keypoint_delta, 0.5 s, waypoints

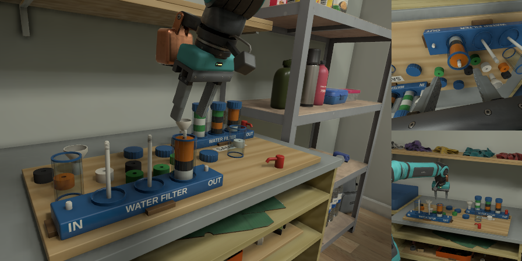R -7 88 486, -27 93 24, -68 -1 -73, 59. Camera 267, 1 25 97, 100 -5 0

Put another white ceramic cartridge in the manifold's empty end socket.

R596499684437500474519499434
